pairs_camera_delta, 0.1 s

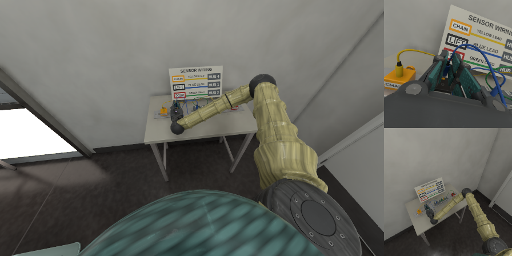R -114 -172 924, -12 -73 67, 99 -8 8, 12. Base. Camera 668, 0 -68 -74

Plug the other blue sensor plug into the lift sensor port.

position x=+2 y=+4 z=+4 grip=-12 | base forward=+0 left=+0 turn_left=+0.0
